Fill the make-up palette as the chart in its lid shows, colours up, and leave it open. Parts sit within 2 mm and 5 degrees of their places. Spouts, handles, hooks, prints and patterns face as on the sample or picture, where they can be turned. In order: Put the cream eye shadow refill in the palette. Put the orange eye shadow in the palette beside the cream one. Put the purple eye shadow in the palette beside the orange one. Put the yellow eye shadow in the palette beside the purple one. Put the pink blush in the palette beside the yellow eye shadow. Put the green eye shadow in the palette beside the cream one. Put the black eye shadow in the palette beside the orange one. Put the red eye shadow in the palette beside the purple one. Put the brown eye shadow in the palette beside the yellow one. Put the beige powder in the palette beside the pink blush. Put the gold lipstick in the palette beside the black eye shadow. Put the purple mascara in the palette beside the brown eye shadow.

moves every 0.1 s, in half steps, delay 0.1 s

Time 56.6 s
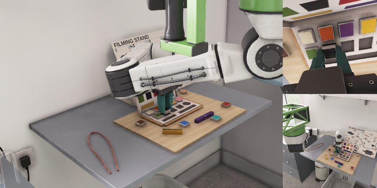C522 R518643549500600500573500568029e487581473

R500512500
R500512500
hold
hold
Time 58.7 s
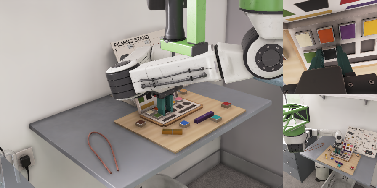C522 R518645549501600500573500568031e487581472

R525472506500498502500
R550474513
R576478519500498500500e515490549
R592484521500498500510e520492559
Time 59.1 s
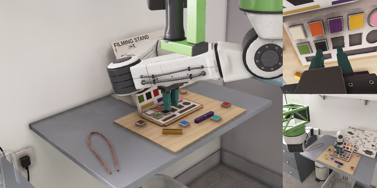C522 R528640551500600500572500569031e489579479

R601490523500498500500e531504567
R601494525500496500500e536504571
R601496525
R601498523500498500500
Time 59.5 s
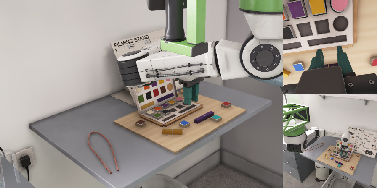C522 R547639556500600500571500570035e494579490

R601500523500498498500
R599502525500496498500e553506567
R593506523e554502563
R582508518500498500500
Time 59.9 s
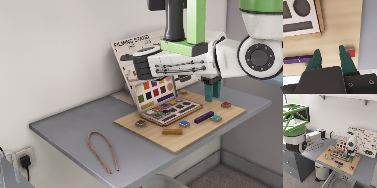C522 R570639562500600500570500572041e508581508

R563510514500498500500
R543512511
R521512505502498500500
R508510502
